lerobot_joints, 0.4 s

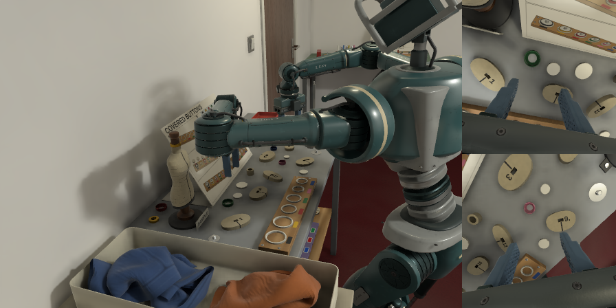R joints 101 11 -102 77 -76 83 -112, 501 -11 155, -1 0 -100, -8 -100 0, 61. L joints 98 65 -101 109 -88 86 -103, 426 311 126, -1 0 -100, 55 -84 0, 60. Torso joints 404. Base. Camera -494 916 661, 76 -50 -40, -58 -81 -8
{"right_j1.pos": 101.3, "right_j2.pos": 11.1, "right_j3.pos": -102.3, "right_j4.pos": 76.6, "right_j5.pos": -76.3, "right_j6.pos": 83.2, "right_j7.pos": -111.8, "right_grip.pos": 55, "left_j1.pos": 98.1, "left_j2.pos": 65.4, "left_j3.pos": -100.8, "left_j4.pos": 109.2, "left_j5.pos": -87.7, "left_j6.pos": 85.8, "left_j7.pos": -103.3, "left_grip.pos": 54, "t1.pos": 404.4, "forward.pos": 0.0, "left.pos": 0.0, "turn_left.pos": 0.0}

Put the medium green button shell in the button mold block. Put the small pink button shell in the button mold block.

{"right_j1.pos": 91.9, "right_j2.pos": 3.4, "right_j3.pos": -106.3, "right_j4.pos": 61.2, "right_j5.pos": -80.4, "right_j6.pos": 76.9, "right_j7.pos": -116.2, "right_grip.pos": 39, "left_j1.pos": 91.8, "left_j2.pos": 66.1, "left_j3.pos": -104.0, "left_j4.pos": 105.0, "left_j5.pos": -92.1, "left_j6.pos": 78.1, "left_j7.pos": -91.0, "left_grip.pos": 47, "t1.pos": 403.3, "forward.pos": 0.0, "left.pos": -0.1, "turn_left.pos": 0.0}
